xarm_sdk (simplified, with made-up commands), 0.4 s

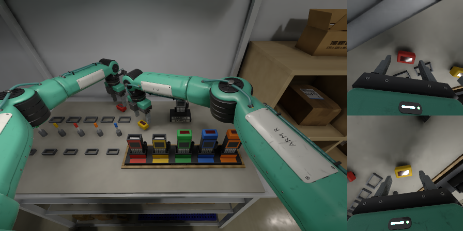R 637 198 87, 0 -1 -100, -57 -82 1, 75. L 773 368 76, -1 0 -100, -51 -86 0, 75. Base. Camera 141 9 570, 73 5 -68, 7 -100 0
right.set_servo_cartesian([637.4, 198.2, 86.8, 179.6, -0.3, -35.1])
right.set_gripper_position(579)
left.set_servo_cartesian([772.8, 368.2, 75.9, 179.8, 0.5, -30.8])
left.set_gripper_position(578)
base.move(0.0, 0.0, 0.0)

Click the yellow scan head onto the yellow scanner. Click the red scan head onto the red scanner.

right.set_servo_cartesian([638.8, 204.6, 76.0, 180.1, -0.3, -36.7])
left.set_servo_cartesian([773.2, 366.4, 75.7, 180.0, 0.3, -30.8])
base.move(0.0, -0.1, 0.0)
